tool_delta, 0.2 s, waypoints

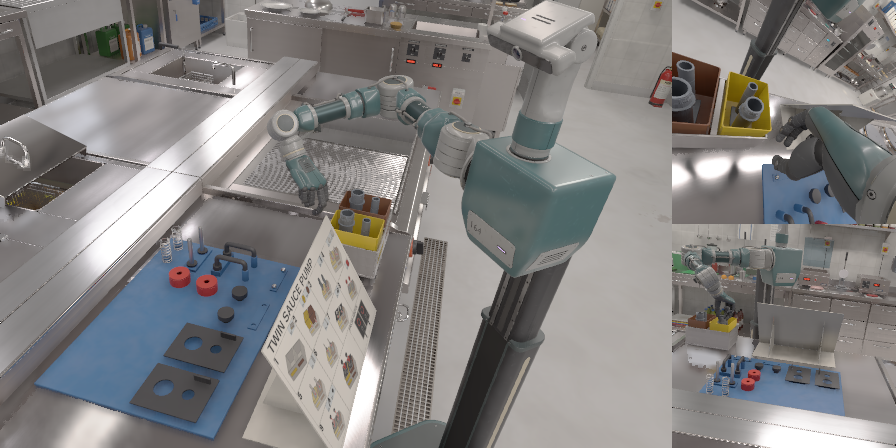R -7 703 1103, 1 100 1, 72 0 -70, 21, tips 15 29 124, 24 64 125, 6 65 125, -10 40 66, -21 39 59. Base. Camera 892, 5 57 82, 100 -8 0

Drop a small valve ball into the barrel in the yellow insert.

R450499530500499484501t500499500i500499500m500500500r500500500l500500500 B500500500
